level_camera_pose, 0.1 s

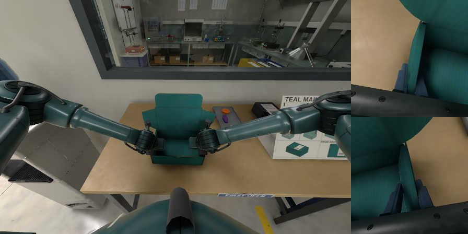R 115 483 354, 2 86 51, 100 0 -4, 28. L -101 497 361, 1 86 51, 100 1 -4, 9. Base. Head 2 40. Camera 523, 0 64 77, 100 0 0
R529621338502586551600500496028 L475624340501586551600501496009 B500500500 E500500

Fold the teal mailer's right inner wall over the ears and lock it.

R529621338499586551600503497027 L474625340500585552600502497000
